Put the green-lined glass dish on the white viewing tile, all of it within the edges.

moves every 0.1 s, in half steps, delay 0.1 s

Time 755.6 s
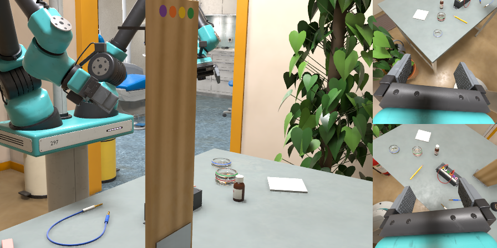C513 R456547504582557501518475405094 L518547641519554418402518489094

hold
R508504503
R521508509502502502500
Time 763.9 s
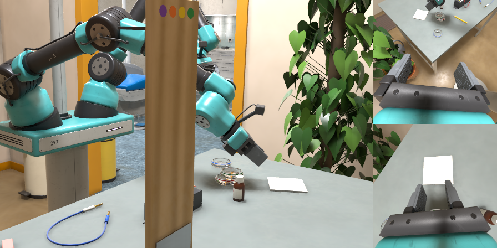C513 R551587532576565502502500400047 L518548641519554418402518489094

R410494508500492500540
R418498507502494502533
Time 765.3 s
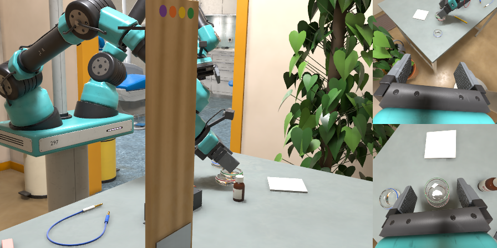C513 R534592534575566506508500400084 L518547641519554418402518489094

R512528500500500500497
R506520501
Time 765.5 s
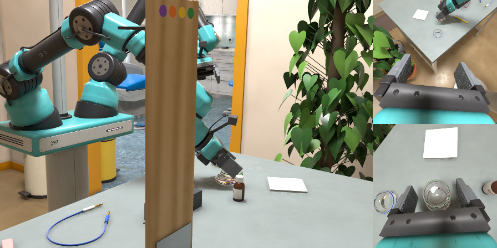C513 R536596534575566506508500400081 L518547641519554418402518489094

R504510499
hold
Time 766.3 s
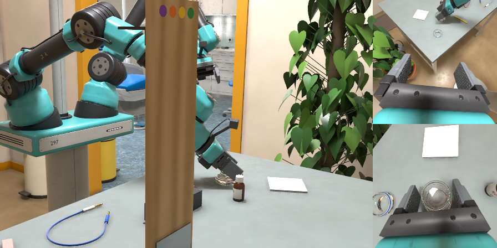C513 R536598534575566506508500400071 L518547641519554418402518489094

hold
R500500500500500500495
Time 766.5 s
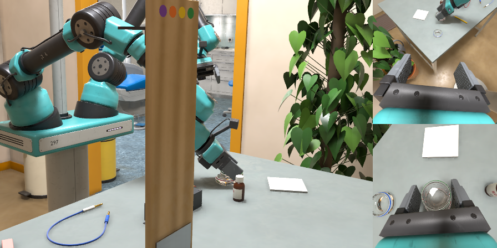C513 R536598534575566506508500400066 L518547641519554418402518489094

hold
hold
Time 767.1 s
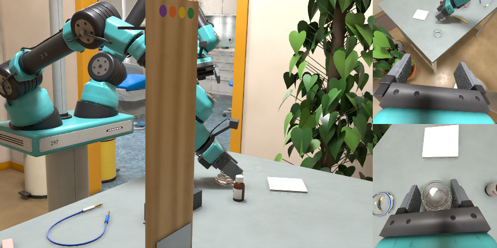C513 R536598534575566506508500400064 L518547641519554418402518489094

R516468498
R542470494500504500500
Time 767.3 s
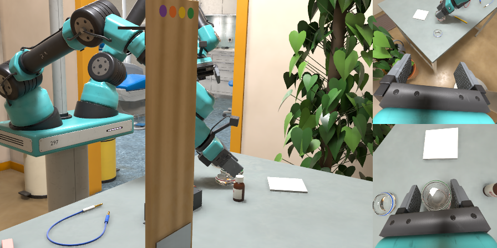C513 R537595534575566506508500400064 L518547641519554418402518489094

R570480492500506500500
R589490490498508500500
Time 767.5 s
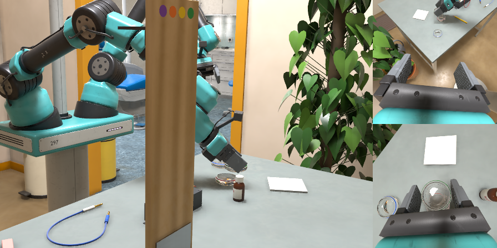C513 R541592533575566506507500400064 L518547641519554418402518489094

R599498486498510500500
R603500488500510498500
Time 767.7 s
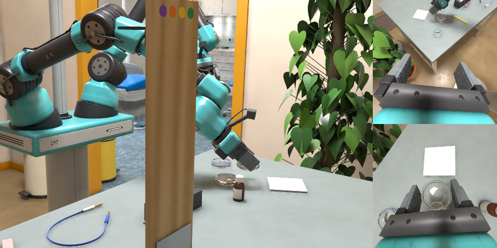C513 R550591532575566504505500400064 L518547641519554418402518489094

R597506489500510498500
R577522489498510498500
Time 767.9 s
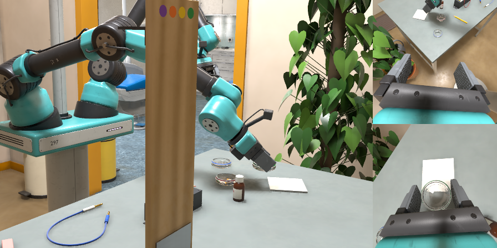C513 R561591531575566502502500400064 L518547641519554418402518489094

R556538494498508498500
R532538496500504498500
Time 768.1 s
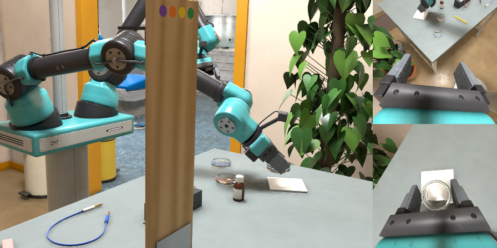C513 R570592530575566499498500400064 L518548641519554418402518489094

R512530498
R502516500
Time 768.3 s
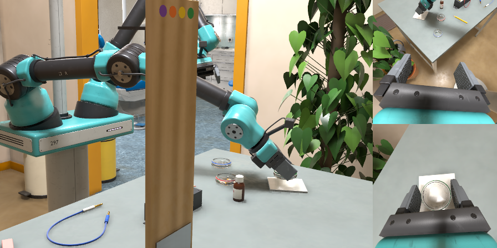C513 R574597529575566497497500400064 L518548641519554418402518489094

hold
R500502500
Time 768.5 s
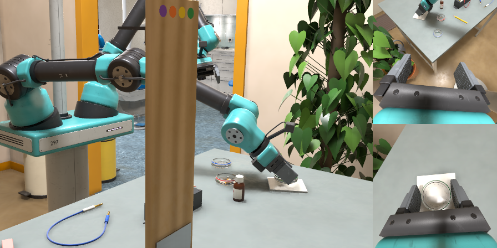C513 R574599529575566497496500400064 L518547641519554418402518489094

hold
hold
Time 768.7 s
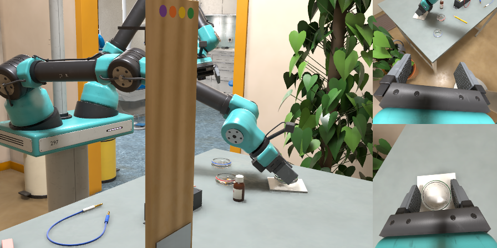C513 R574599529575566497496500400064 L518547641519554418402518489094

R502502500
R504506501
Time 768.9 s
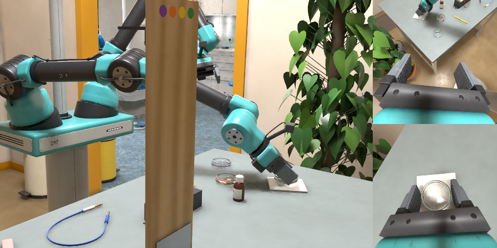C513 R574599529575566497497500400064 L518547641519554418402518489094

R504508501
R504506499
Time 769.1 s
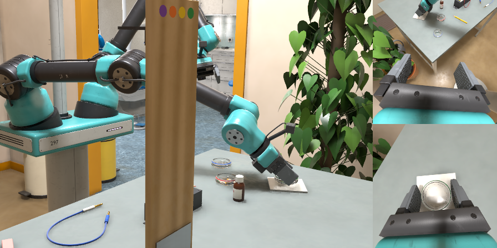C513 R575600529575566497497500400064 L518547641519554418402518489094

R502506500
R500506500
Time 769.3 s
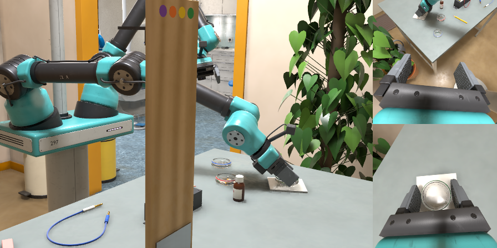C513 R575600529575566497497500400064 L518547641519554418402518489094

R500504500
R500506500
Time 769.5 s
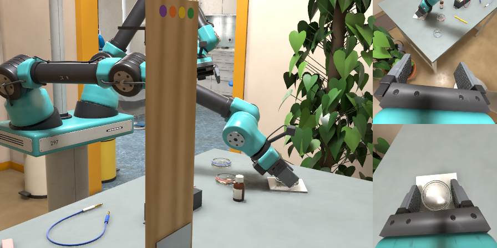C513 R575601529575566497497500400064 L518547641519554418402518489094

R500500500
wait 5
R500500500500500500516
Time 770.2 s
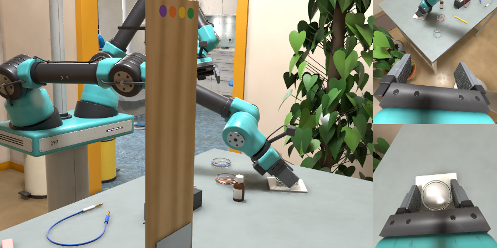C513 R575601529575566497497500400064 L518547641519554418402518489094

hold
hold
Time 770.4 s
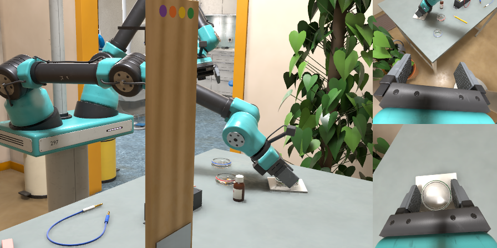C513 R575601529575566497497500400069 L518547641519554418402518489094

hold
R500500500500500500514
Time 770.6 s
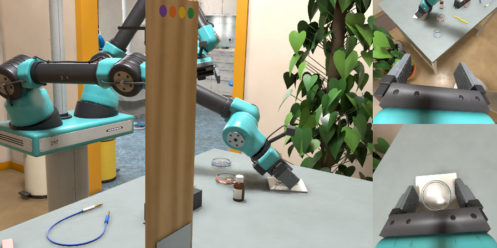C513 R575601529575566497497500400080 L518547641519554418402518489094

R494490501
R488474502
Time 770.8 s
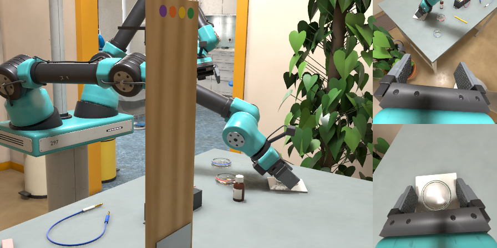C513 R575601529575566497497500400093 L518548641519554418402518489094

R474452502
R458440502
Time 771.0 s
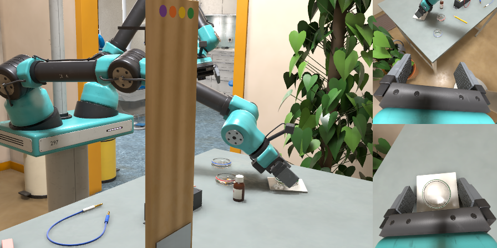C513 R573597530575566497496500400094 L518548641519554418402518489094

R446432501
R440436502
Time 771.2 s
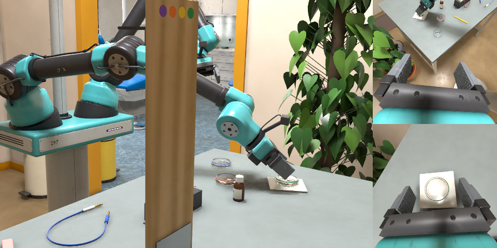C513 R569592530576565497496500400094 L518547641519554418402518489094

R446448503
R462466501
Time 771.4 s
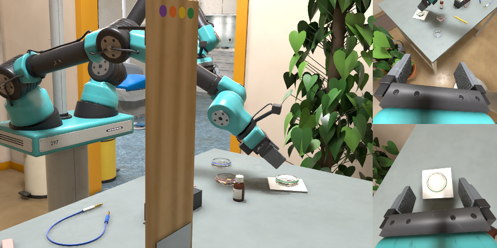C513 R563585530576565497496500400094 L518547641519554418402518489094

R480482501
R492494499
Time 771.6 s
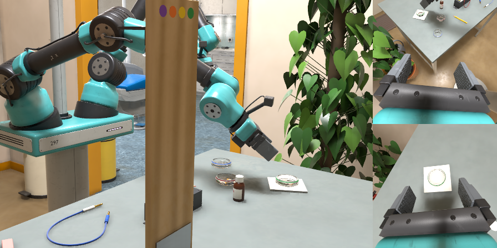C513 R558581530576565497496500400094 L518547641519554418402518489094

hold
hold
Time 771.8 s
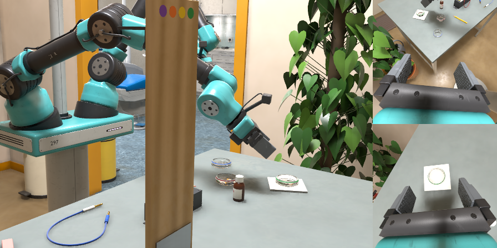C513 R557580530575566497497500400094 L518547641519554418402518489094

hold
hold
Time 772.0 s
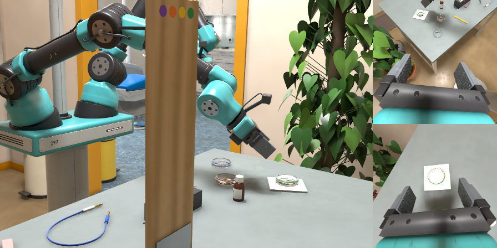C513 R557580530575566497497500400094 L518547641519554418402518489094

hold
hold
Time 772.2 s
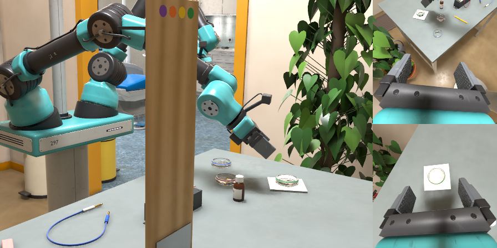C513 R557580530575566497497500400094 L518547641519554418402518489094

hold
hold
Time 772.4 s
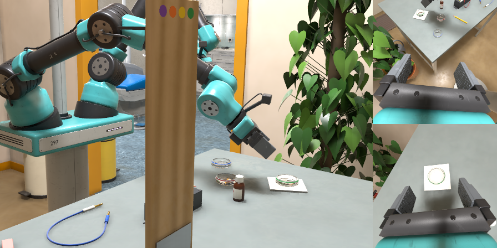C513 R557580530575566497497500400094 L518547641519554418402518489094

hold
hold
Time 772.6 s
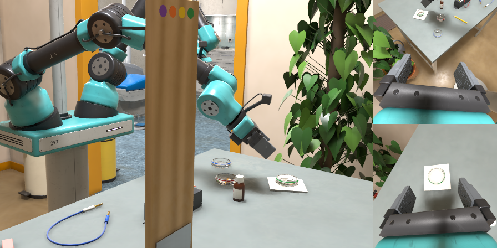C513 R557580530575566497497500400094 L518547641519554418402518489094

done
